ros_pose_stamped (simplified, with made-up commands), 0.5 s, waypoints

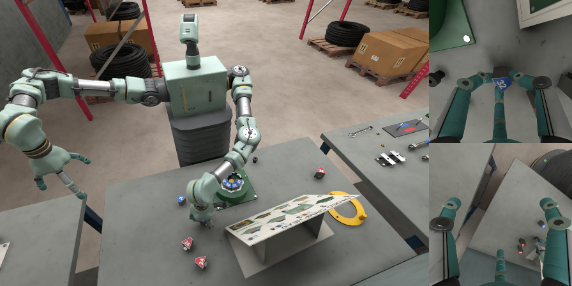R 385 -521 1153, 0 0 -100, 0 100 0, 142, tips 0 -82 147, 71 41 147, -71 41 147. L 540 -117 892, 0 0 -100, 94 33 0, 26, tips 0 25 147, 15 -11 147, -15 -12 147. Base. Camera 860 -168 1702, -65 21 -73, 30 95 0
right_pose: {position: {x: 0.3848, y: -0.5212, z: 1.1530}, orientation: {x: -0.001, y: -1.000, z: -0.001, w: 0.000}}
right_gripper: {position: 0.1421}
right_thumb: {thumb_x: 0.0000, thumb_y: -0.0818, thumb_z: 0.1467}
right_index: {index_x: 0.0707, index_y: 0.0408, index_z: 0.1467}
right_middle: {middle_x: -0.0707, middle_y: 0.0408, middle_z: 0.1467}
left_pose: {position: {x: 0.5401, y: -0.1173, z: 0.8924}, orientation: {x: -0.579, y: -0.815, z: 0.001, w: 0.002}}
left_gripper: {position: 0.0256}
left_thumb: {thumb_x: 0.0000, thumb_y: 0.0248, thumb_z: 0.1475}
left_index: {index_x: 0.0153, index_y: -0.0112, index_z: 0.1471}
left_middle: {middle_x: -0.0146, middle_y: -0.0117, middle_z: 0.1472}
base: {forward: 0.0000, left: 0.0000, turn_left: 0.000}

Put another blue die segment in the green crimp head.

right_pose: {position: {x: 0.3851, y: -0.5213, z: 1.1528}, orientation: {x: -0.001, y: -1.000, z: 0.000, w: 0.000}}
left_pose: {position: {x: 0.5327, y: -0.1087, z: 0.9467}, orientation: {x: -0.600, y: -0.800, z: 0.001, w: 0.003}}
left_gripper: {position: 0.0106}
left_thumb: {thumb_x: 0.0000, thumb_y: -0.0028, thumb_z: 0.1335}
left_index: {index_x: 0.0122, index_y: 0.0065, index_z: 0.1417}
left_middle: {middle_x: -0.0112, middle_y: 0.0065, middle_z: 0.1418}
base: {forward: 0.0000, left: 0.0001, turn_left: 0.000}
